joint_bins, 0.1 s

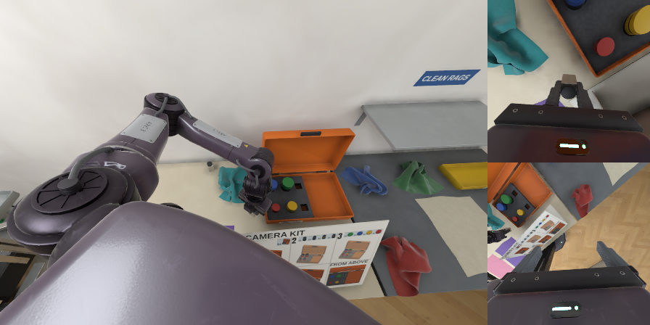R joints 3 146 16 107 -84 58 118, 379 -344 537, 0 0 -100, 0 -100 0, 110. L joints 73 39 -105 117 -72 -23 160, 331 124 92, 0 -1 -100, -9 -100 1, 29. Torso joints 832. Base. Head 32 54. Camera 117 37 733, 49 30 -81, 52 -85 0

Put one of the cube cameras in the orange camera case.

128 127 128 128 128 127 129 255 138 121 124 124 129 137 121 53 129 128 128 128 128 128
